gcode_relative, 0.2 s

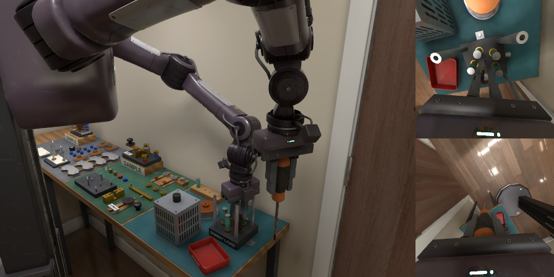R 431 -250 334, 0 0 -100, -100 -1 0, 29. L 462 -4 89, 0 0 -100, 98 19 0, 17. Base. Camera 116 -721 647, 30 88 -36, 94 -33 -1

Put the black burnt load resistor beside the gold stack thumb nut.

T1 G91 G1 X0.0 Y0.0 Z0.0 A0.0 B0.0 C0.0 S0.3
T2 G91 G1 X0.0 Y0.0 Z0.0 A0.0 B0.0 C0.0 S0.0
